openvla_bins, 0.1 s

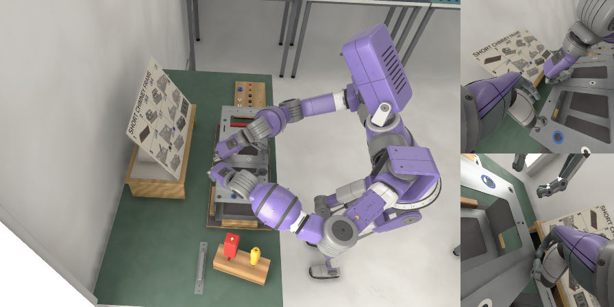R -32 17 1333, -26 30 92, -88 32 -36, 0, tips 17 35 106, 19 54 108, 7 45 65, -10 42 57. L -18 95 1190, -1 43 90, 67 67 -31, 40, tips 15 -19 124, 21 -75 125, 4 -74 126, -13 -75 121. Base. Camera 1211, 3 -62 -78

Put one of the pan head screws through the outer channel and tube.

128 128 128 118 130 126 0 128 128 128 128 128 128 128 128 128 128 128 128 128 128 128 128 128 128 106 128 128 128 128 128 128 128 128 128 128 128 128 128 128 128
